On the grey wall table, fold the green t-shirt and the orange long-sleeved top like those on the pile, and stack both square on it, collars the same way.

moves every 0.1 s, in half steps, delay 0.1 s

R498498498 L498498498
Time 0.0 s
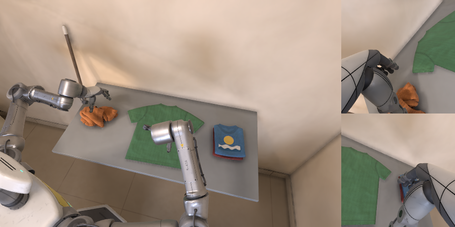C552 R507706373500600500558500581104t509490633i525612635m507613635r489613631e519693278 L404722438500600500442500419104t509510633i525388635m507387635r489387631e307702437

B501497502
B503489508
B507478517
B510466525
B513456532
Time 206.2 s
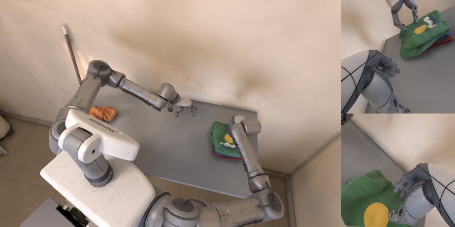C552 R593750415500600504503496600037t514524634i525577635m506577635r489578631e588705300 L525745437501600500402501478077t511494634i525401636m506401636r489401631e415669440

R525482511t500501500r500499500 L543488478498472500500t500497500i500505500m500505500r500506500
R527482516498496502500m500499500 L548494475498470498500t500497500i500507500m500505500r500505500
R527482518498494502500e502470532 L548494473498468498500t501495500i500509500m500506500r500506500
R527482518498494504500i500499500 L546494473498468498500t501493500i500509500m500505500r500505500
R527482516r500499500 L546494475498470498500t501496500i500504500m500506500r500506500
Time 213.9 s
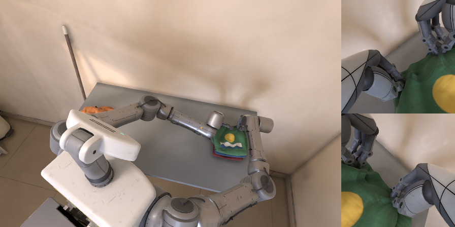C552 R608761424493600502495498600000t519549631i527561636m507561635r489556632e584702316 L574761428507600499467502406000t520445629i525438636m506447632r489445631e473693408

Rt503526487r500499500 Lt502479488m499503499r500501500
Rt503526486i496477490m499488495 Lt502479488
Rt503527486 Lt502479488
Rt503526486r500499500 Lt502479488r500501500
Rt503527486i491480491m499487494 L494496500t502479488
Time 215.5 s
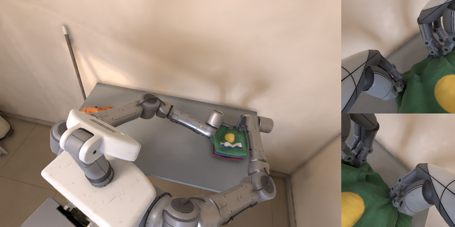C552 R607761424493600502495498600000t519549632i532558635m507561636r489553632e584702316 L573758428507600500467502406000t519449631i524439636m506444633r489442631e472690410

Rt503528484r500499500 L494480498t499507502i501500500m500498501r500499500
Rt503529484i489481491m498486493 L494484498t499506501i500496500m500496500r500496500
Rt503529484 L494488498t500501500i500499500m500499500r499500500
Rt503529484 L494490500t499504500i500497500m500496500r500496500
Rt503529484 L494492500t500501500i500499500m500499500r500499500
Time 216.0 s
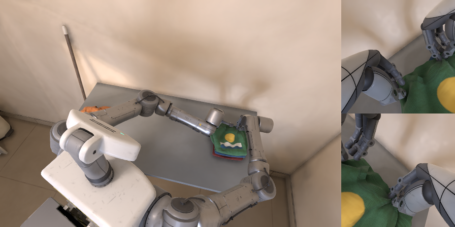C552 R607761424493600502495498600000t519549632i532557635m506560636r489552632e584702316 L573754428507600500467502406008t517461634i525437635m506438635r489437631e471689412

Rt503529484 L492492498t499503500i500497500m500497500r500496500
Rt503529484 L492492498t500500499i500499500m500500499r499500500
Rt503528484 L494492498t499503500i500497500m500497500r500497500
Rt503528484 L494492498t500501500i500499500m500499500r501500500
Rt503529485 L494492498t499504500i500496500m500496500r500496500
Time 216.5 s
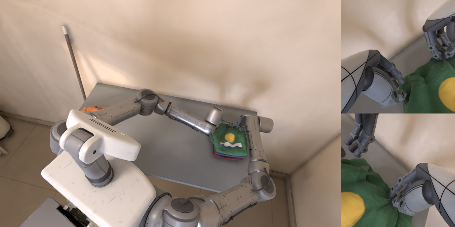C552 R607761424493600502495498600000t519549632i532557635m506560636r489552632e584702316 L572753428507600500467502406012t516464634i525435635m506435635r488434631e470688413

Rt503529485 L494492498t500501500i500499500m500499500r500499500
Rt503528484 L494492498t499504500i500496500m500496500r500496500
Rt503529484m500486493 L494492498t500501500i500499500m500499500r500499500
Rt503529484 L494492500t499504500i500496500m500496500r500496500
Rt503529484 L492492500t499506500i500494500m500494500r500494500
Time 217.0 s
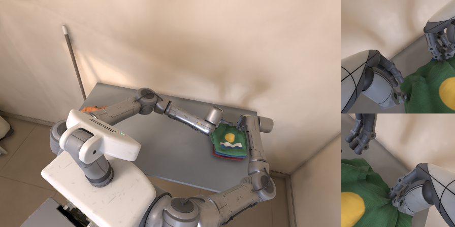C552 R607761424493600502495498600000t519550632i532558635m506560636r489552632e584702316 L571751427507600499467502406021t516468634i525431635m506431635r489430631e470687414

Rt503529484 Lt498510500i500491500m500490500r500490500
Rt503529484 Lt498511500i500489500m500489500r500489500
Rt503529484
Rt503529484
Rt503529484 Li500499500
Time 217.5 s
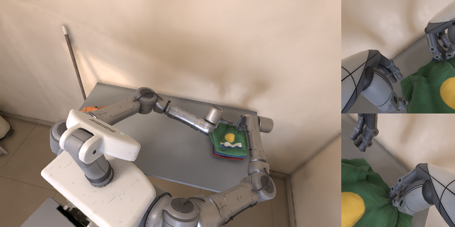C552 R607761424493600502495498600000t519550632i532558635m507560636r489552632e584702316 L571750427507600500467502406045t514480634i525419635m506419635r489418631e469687414

Rt503529484 L498504496500498500500
Rt503529484 L500512494
Rt503529484 L502518492500498500500
Rt503529484 L505518490500498502500
Rt503529484 L505518488500498502500e519506479
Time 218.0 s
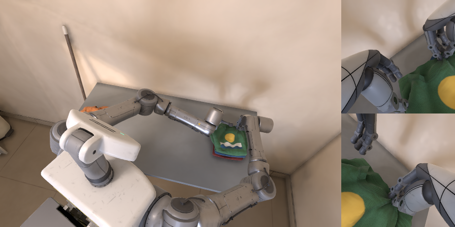C552 R607761424493600502495498600000t519550632i532558635m507560636r489552632e584702316 L571753427507600499468502405047t513481634i525418635m506418635r489417631e470689412

Rt503529484 L503518490e517506481
Rt503529484 L502518492502498500500e515510479
Rt503529484 L502518492502496500500e515512477
Rt503529484 L500512494
Rt503529484 L498504496
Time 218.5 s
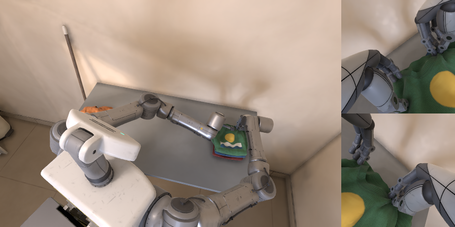C552 R607761424493600502495498600000t519550632i532558635m507560636r489552632e584702316 L573758424506600500470502405047t513481634i525418635m506418635r489417631e474691408

Rt503529484
Rt503529484
Rt503529484
Rt503529484 L498498498
Rt503529484 L498500498
Rt503529484
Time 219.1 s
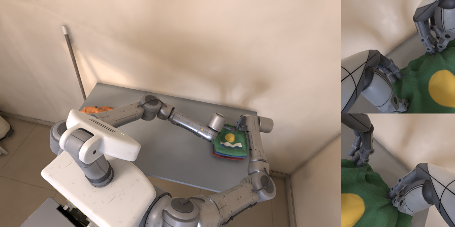C552 R607761424493600502495498600000t519550632i532558635m507560636r489552632e584702316 L573759424506600500470502405047t513481634i525418635m506418635r489417631e474691407

Rt503529484 L496500500
Rt503529484
Rt503529484 L496500500
Rt503529484
Rt503529484 L496500500t500499499
Rt503529484 L496500500
Rt503529484
Rt503529484
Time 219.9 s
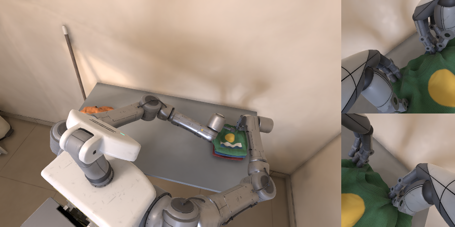C552 R607761424493600502495498600000t519550632i532558635m507560636r489552632e584702316 L573760424506600500470502405047t514480633i525418635m506418635r489417631e474692407

Rt503529484
Rt503529484 Lr500501500
Rt503529484 L496500498i500501500r500503500
Rt503529484 Lt501490499i500506499m500503499r500506500
Rt503529484 L496500496t502478496i499513498m500506499
Rt503529484 L496500496t503466491i498519496m500510498
Rt503529484 Lt503470490i499517496m500511498r500504500
Rt503529484 L496500498t501482494i499512497m500510498r500506500
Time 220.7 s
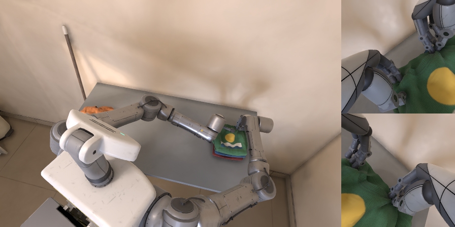C552 R607761424493600502495498600000t519550632i532558635m507560636r489552632e584702316 L573761423506600500470502404010t518456629i523433633m506425634r489423631e474692407

Rt503529484 L496500498t498496499i500506499m500507499r500508500
Rt503529484 L496500496t498502502i500503500m500503500r500507500
Rt503529484 L496500496t497506503i500502500m500501501r500506500
Rt503529484 Lt497507504i500501501m500500502r500504500
Rt503529484 L496500498t498507503i500499501r500502500
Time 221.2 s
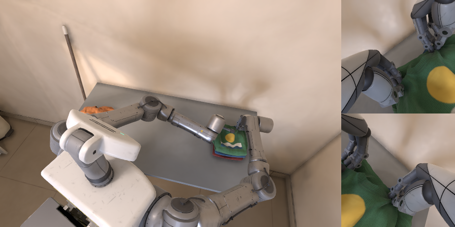C552 R607761424493600502495498600000t519550632i532558635m507560636r489552632e584702316 L573761423506600500470502404004t518454629i524436633m506432633r489433631e474692407

Rt503529484 L496500496t498512504i501494502m500498501r500497500
Rt503529484 Lt498508503i501496502m500499501r500498500
Rt503529484 L496500496t499502501i501500500m500501500r500502500
Rt503529484 L496502496t500492498i500506498m500503499
Rt503529484 L496502496t501485495i499511497m500506498r500504500
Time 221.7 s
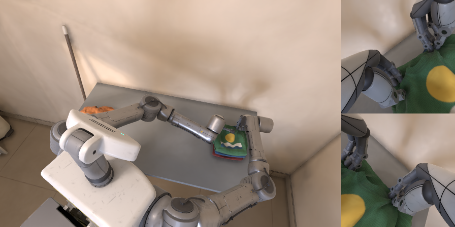C552 R607761424493600502495498600000t519550632i532558635m507560636r489552632e584702316 L573761422506600500471502404012t517460633i525433635m507431635r489434631e474693407

Rt503529484 L496500496t502477490i498514495m500508497
Rt503529484 L496500496t502476489i498514495m499509497
Rt503529484 Lt502477488i498515494m499508497r500501500
Rt503529484 L496502496t502477488r500501500
Rt503529484 Lt502476488i497516494m500507498r500502500
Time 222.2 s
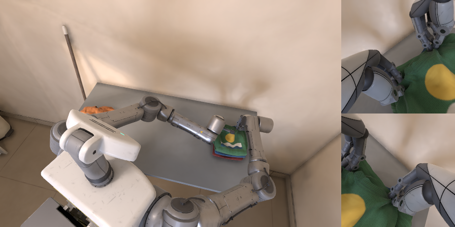C552 R607761424493600502495498600000t519550632i532558635m507560636r489552632e584702316 L573761422506600500471502404000t518453631i525437634m506436633r489437631e474693407

Rt503529484 L496502496t502476488i497517493r500502500
Rt503529484 L496502496t502476488m500508497r500502500
Rt503529484 L496502494t502476488i498519493r500502500
Rt503529484 Lt502476488
Rt503529484 L496504496t502476488m500509497
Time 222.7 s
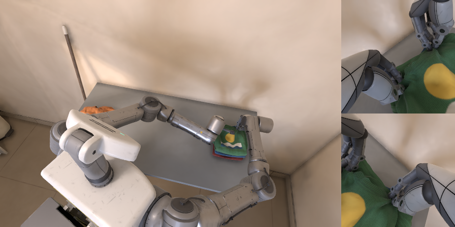C552 R607761424493600502495498600000t519550632i532558635m507560636r489552632e584702316 L573761421506600501471502404000t519452631i525436635m506437634r489439631e474693407

Rt503529484 Lt502475487r500501500
Rt503529484 Lt502475487i497520492
Rt503529484 Lt502475487r500501500
Rt503529484 Lt502475487m499510496r500501500
Rt503529484 Lt502475487
Rt503529484 Lt503475487r500501500
Rt503529484 Lt503475486m500510496
Rt503529484 Lt503475486
Rt503529484 Lt503475486
R496488496t503529484 L496496494498500500500t503475487
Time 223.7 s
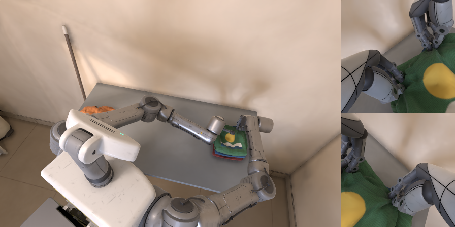C552 R607761424493600502495498600000t519550632i532558635m507560636r489552632e584702316 L573761421506600501471502404000t519451631i527437635m506437634r489442631e474693406

R496476492498500500500t503529484 L495482490496500500500t503475487
R497468488t503529484 L493472488t503474487i494520492
R495466488496500500500t503529484 L493466490496500502500t503474486m500510496r500501500
R495466488t503529484 L495466490t503474486i495521491
R495466490498500500500t503529484 L495466490496502500500t503474486i497523490
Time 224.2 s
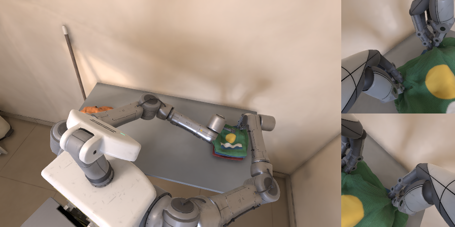C552 R607754422493600499495500600000t519550632i532558635m507560636r489552632e587700313 L572755419505600498471499404000t519450631i525436636m506439634r489443631e473690409

R495468488498500500500t503529484 L494466492t503474486m499509496r500501500
R495468488496500500500t503529484 L492466492496500500500t503474486i494522491m499510496
R495468488496500500500t503529484 L495466490t503474486r500501500e504478504
R495466490t503529484 L495466490496500502500t503474486
R497466488498500500500t503529484 L493466490t503474486i497524490r500501500
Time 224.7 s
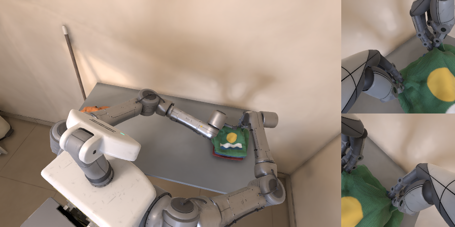C552 R607747419493600497495502600000t519550632i532558635m507560636r489552632e589697311 L572748417506600495470497405000t519449631i524435637m506441635r489444631e472687411

R497468488496500500500t503529484 L493466490t503474486i498525489
R495468490t503529484 L494466492496500500500t503475486
R495468490496500500500t503529484 L494468492t502475486i490520491m500510495r500501500
R494476492t503529484 L494476494t502475486i489519492
Rt503529484 Lt502475486
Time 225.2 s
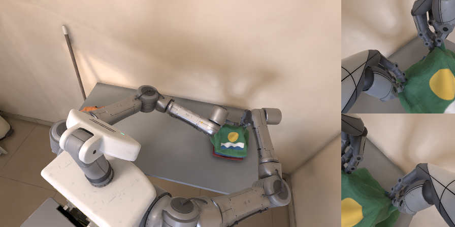C552 R606739416494600495496505600000t519550632i532558635m507560636r489552632e591693308 L571740414505600493470495405000t519447631i532440635m506440635r489445631e472683413

Rt503529484 L496496498t502475486i490520491
Rt503529484 Lt502476486i494524489
Rt503529484 Lt502476487
Rt503529484 Lt502476486i499527488
Rt503529484 Lt502476487
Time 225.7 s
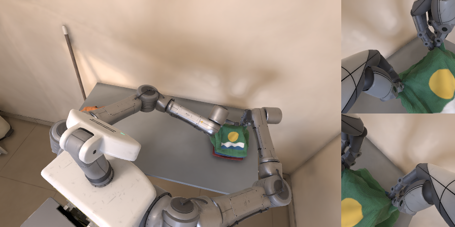C552 R606738416494600494495505600000t519550632i532558635m507560636r489552632e591692308 L571739414505600493470494405000t519447631i518433637m505441634r489445631e472682413

Rt503529484 Lt502476487
Rt503529484 Lt502476487
Rt503529484 Lt502476486i494525489
Rt503529484 Lt502476486
Rt503529484 Lt502476486
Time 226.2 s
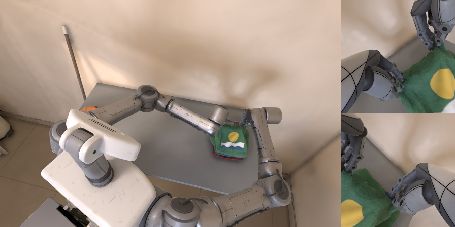C552 R606738416494600494495505600000t519550632i532558635m507560636r489552632e591692308 L571739414505600493470494405000t519446631i529437636m506441635r489445631e472682413

Rt503529484 Lt502476486
Rt503529484 Lt502476486i491522490
Rt503529484 Lt502476486
Rt503529484 Lt502476486
Rt503529484 Lt502476486
Rt503529484 Lt502476486
Rt503529484 Lt502476486
R496484492502498500500t503529484 L496486496502498500500t502476486
R495466482506498500500t503529484 L493470490506498498500t502476486
R494452474510498501500t503529484 L491458485508498496500t502476486
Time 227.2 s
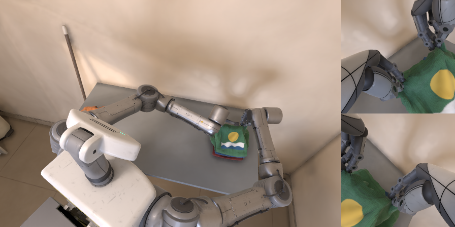C552 R606736415493600496495504600000t519550632i532558635m507560636r489552632e592692306 L570737413505600494471496404000t519446631i529437636m506441635r489445631e472681413

R494448472510498501500t503529484 L491454483508498496500t502476486
R494450472510498501500t503529484 L491454485510498497500t502476486e510474501
R494452474510498503500t503529484 L491456487510498499500t502476486
R493450476510496503500t503529484 L493456490508496498500t502476486
R493450476508496500500t503529484 L493454488508496498500t502476486
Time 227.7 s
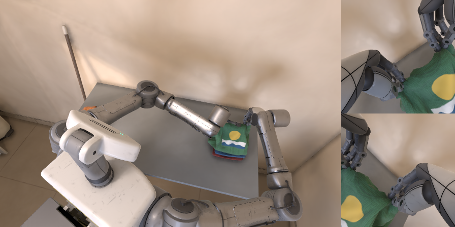C552 R605724409493600505493495600000t519550632i532558635m507560636r489552632e595690297 L569726410508600502473504404000t519446631i529437636m506441635r489445631e473676414

R493450480510498501500t503529484e509482477 L493452490510498497500t502476486
R497448488510500501500t503529484 L492450494512502497500t502476486
R498444494512502503500t503529484 L494450498512502497500t502476486
R498444496512502503500t503529484 L494448500510502497500t502476486
R498446496512502501500t503529484 L494448500510502497500t502476486e504460502
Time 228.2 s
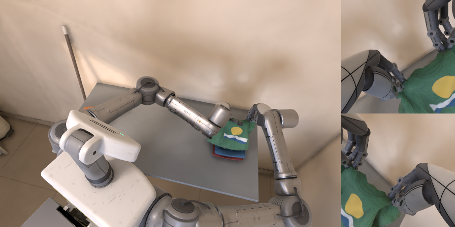C552 R605710405492598515493484598000t519550632i532558635m507560636r489552632e598685289 L568713409511599513473515405000t519446631i529437636m506441635r489445631e474669415

R498446496512502501500t503529484 L494448498512502497500t502476486e504440502
R498448496512502501500t503529484 L494448498512502497500t502476486e504442500
R498446494512502501500t503529484 L494448498512502497500t502476486e504460500
R498446496514502501500t503529484 L494448500512502497500t502476486e502470498
R498448496514502501500t503529484 L494450500512502497500t502476486e500474500
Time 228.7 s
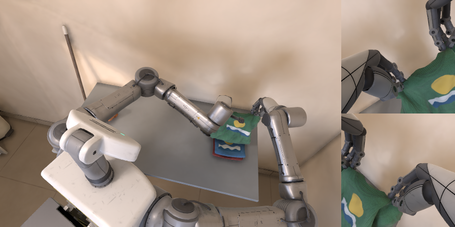C552 R605696405491596527495473596000t519550632i532558635m507560636r489552632e599682285 L568699409514596524472527408000t519446631i529437636m506441635r489445631e474657416

R500450502512502501500t503529484 L494452506510502497500t502476486e498472500
R499452510510502501500t503529484 L495454516510500497500t502476486
R499454518510502501500t503529484 L497456522510500497500t502476486
R499454522512502501500t503529484 L497454524512502497500t502476486
R499456520512502499500t503529484 L497456524512502497500t502476486
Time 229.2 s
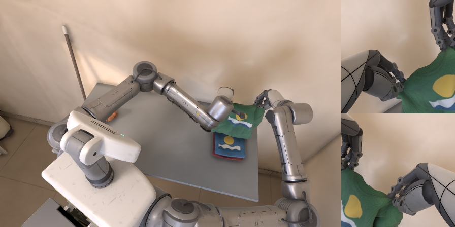C552 R606684408491593536497463593000t519550632i532558635m507560636r489552632e599681287 L568687414517593533472537411000t519446631i529437636m506441635r489445631e472650416

R499456518512502499500t503529484 L497456522510502495500t502476486
R499456518512502501500t503529484 L497456522510502495500t502476486
R499456520512502501500t503529484 L497458522512502497500t502476486
R501456520512502499500t503529484 L497458524512502497500t502476486e492476504
R501456520512502499500t503529484 L497456524510502495500t502476486e492474504
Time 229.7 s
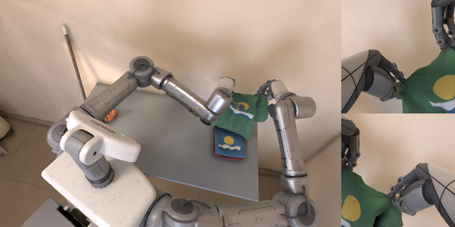C552 R607674414492589545498454589000t519550632i532558635m507560636r489552632e599679290 L568677420521589541471545416000t519446631i528437636m506441635r489445631e470646417

R495456516512502501500t503529484 L493456522510502495500t502476486
R487458511512504501500t503529484 L489458517510504497500t502476486
R483456509510506499500t503529484 L485456515510506497500t502476486
R483456509510506499500t503529484 L483456515508506496500t502476486
R481456511510504499500t503529484 L483458517508504496500t502476486
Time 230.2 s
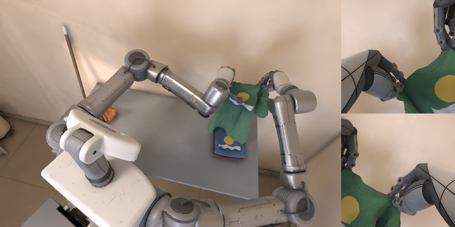C552 R606663418494584554501446584000t519550632i532558635m507560636r489552632e599678294 L567666425525584548470554421000t519446631i528437636m506441635r489445631e466639420

R483458509510504499500t503529484 L483458517508504494500t502476486e479480509
R485458509510504501500t503529484 L485458517508504494500t502476486e477476509
R483458509510504501500t503529484 L485458517508504496500t502476486e479482509
R486466507508504498500t503529484 L487468511508504498500t502476486
Rt503529484 Lt502476487
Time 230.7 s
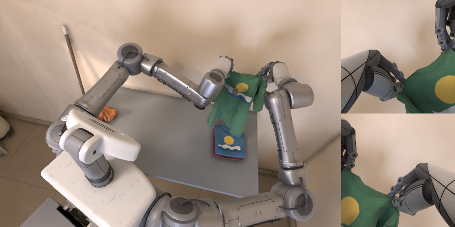C552 R602652421496579561504439579000t519550632i532558635m507560636r489552632e598677297 L564655430530579553469560427000t519446631i528437636m506441635r489445631e460634422

R496494500t503529484 L496496500t502476487
R498498498t503529484 Lt502476487
Rt503529484 Lt502476486
Rt503529484 Lt502476486i493524490
Rt503529484 Lt502476486
